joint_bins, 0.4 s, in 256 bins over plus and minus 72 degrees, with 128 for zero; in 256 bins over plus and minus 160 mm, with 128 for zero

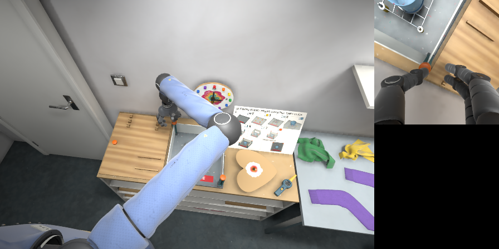R joints 91 41 -108 88 -70 1 22, 841 -302 177, 3 3 -100, -42 91 1, 37, tips 0 -30 176, 15 29 178, -15 30 179. Torso joints 861. Base. Camera 131 -499 1312, 52 6 -85, 11 -99 0

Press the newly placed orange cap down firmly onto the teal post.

127 128 128 127 129 128 128 62 128 128 128 128 128 128 128 128 128 128 128 128 128
